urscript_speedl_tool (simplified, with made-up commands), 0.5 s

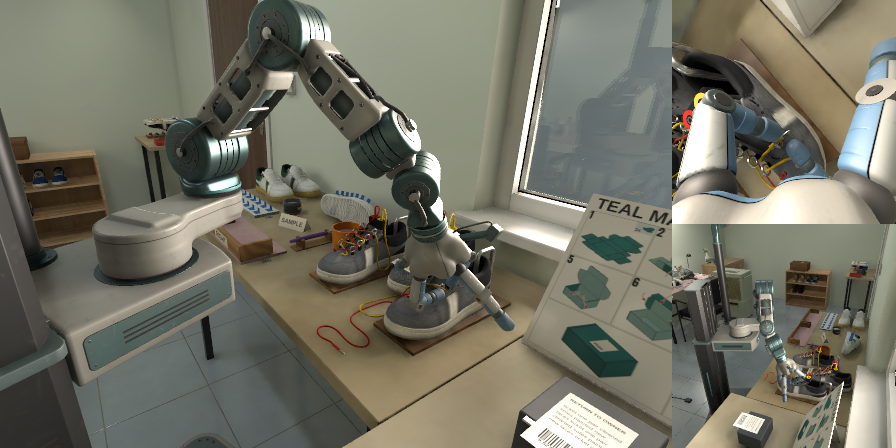R 210 378 623, 34 91 24, -75 41 -51, 14, tips 0 -16 127, 123 0 138, 0 17 128, -124 0 138. Base. Camera 456, 0 35 94, 100 0 0

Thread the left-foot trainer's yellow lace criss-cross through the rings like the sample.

speedl(in_tool([-0.001, -0.001, 0.007, 0.00, 0.00, 0.00]), a=5)
rq_move(249)
set_thumb([0.000, 0.012, 0.000])
set_index([0.000, 0.000, 0.000])
set_middle([0.000, -0.011, -0.001])
set_ring([0.000, 0.000, 0.000])
set_base([0.000, 0.000, 0.000])
